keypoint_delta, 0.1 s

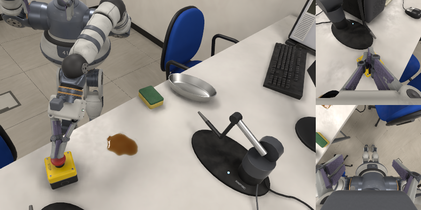R -302 397 767, 0 100 0, -100 0 3, 120. L -197 584 384, -10 69 -72, -99 0 14, 0. Camera 707, 8 70 71, 99 -11 0

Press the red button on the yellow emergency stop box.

R500500499505500501496500501 L500508499500502502500502502
